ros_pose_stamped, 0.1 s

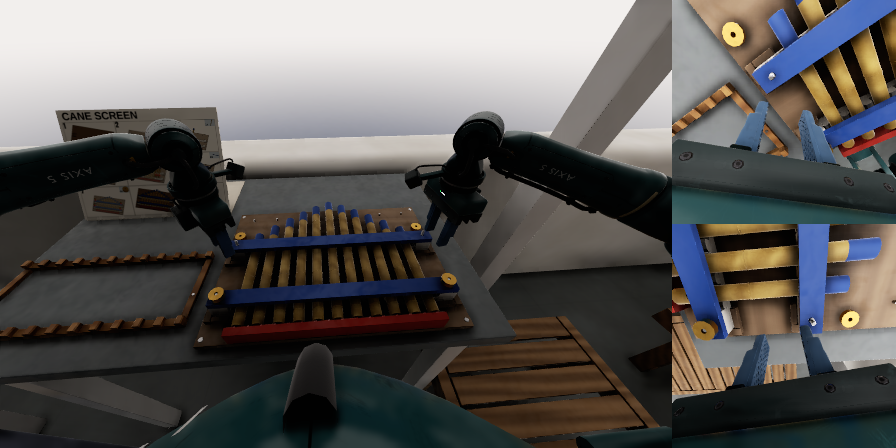R 444 -251 89, -1 2 -100, 99 15 0, 38. L 443 202 89, -1 0 -100, -73 -68 1, 38. Base. Head -4 42. Camera 113 -6 429, 74 -6 -67, -8 -100 0
right_pose: {position: {x: 0.4437, y: -0.2507, z: 0.0889}, orientation: {x: -0.650, y: -0.760, z: -0.004, w: 0.008}}
right_gripper: {position: 0.0379}
left_pose: {position: {x: 0.4432, y: 0.2019, z: 0.0886}, orientation: {x: 0.916, y: -0.401, z: -0.005, w: 0.001}}
left_gripper: {position: 0.0378}
base: {forward: 0.0000, left: 0.0000, turn_left: 0.000}
head: {pan: -0.077, tilt: 0.732}

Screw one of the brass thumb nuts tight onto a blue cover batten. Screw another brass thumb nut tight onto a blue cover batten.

right_pose: {position: {x: 0.4699, y: -0.2537, z: 0.0887}, orientation: {x: -0.545, y: -0.838, z: -0.005, w: 0.005}}
left_pose: {position: {x: 0.4696, y: 0.2047, z: 0.0881}, orientation: {x: 0.985, y: -0.173, z: -0.005, w: 0.001}}
base: {forward: 0.0000, left: 0.0001, turn_left: 0.000}
